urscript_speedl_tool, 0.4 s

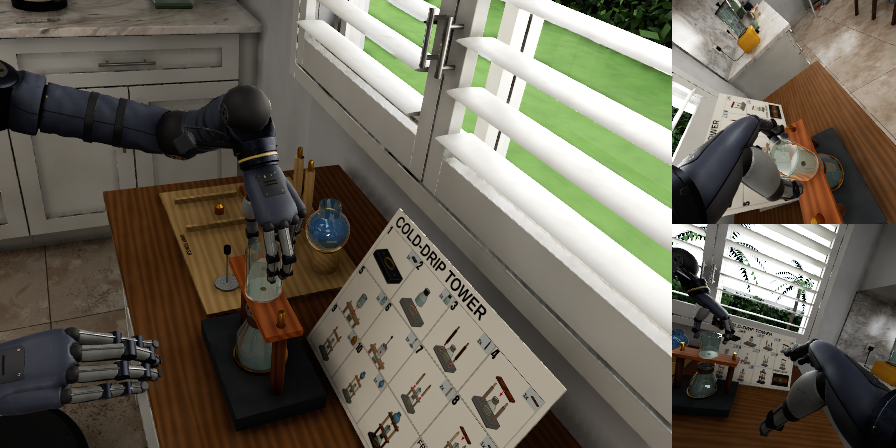R -200 522 469, 48 73 49, 82 -57 5, 96, tips 15 -12 123, 21 106 124, 4 106 125, -13 107 122, -28 104 102. L -51 560 750, 2 100 2, -52 -1 85, 68, tips 15 -5 125, 24 -89 126, 6 -88 125, -10 -42 58, -22 -41 52. Base. Camera 1562, 6 55 84, 99 -10 0

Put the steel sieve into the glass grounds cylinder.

speedl(in_tool([0.000, 0.000, 0.000, 0.00, 0.00, 0.00]), a=5) # right
rq_move(0) # right
set_thumb([0.000, 0.000, 0.000]) # right
set_index([0.000, 0.000, 0.000]) # right
set_middle([0.000, 0.000, 0.000]) # right
set_ring([0.000, 0.000, 0.000]) # right
set_little([0.000, 0.000, 0.000]) # right
speedl(in_tool([0.000, 0.000, -0.004, 0.00, 0.00, 0.00]), a=5) # left
rq_move(60) # left
set_thumb([0.000, 0.000, 0.000]) # left
set_index([0.000, 0.000, 0.000]) # left
set_middle([0.000, 0.000, 0.000]) # left
set_ring([0.000, 0.003, 0.007]) # left
set_little([-0.001, 0.002, 0.009]) # left
set_base([0.000, 0.000, 0.000])
